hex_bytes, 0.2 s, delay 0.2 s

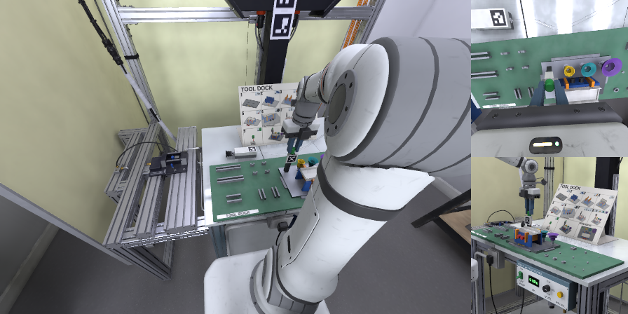R 220 408 467, 1 100 0, 99 -1 16, 19. Camera 562, 0 69 72, 100 0 0

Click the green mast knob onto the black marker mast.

800800800800800800B10
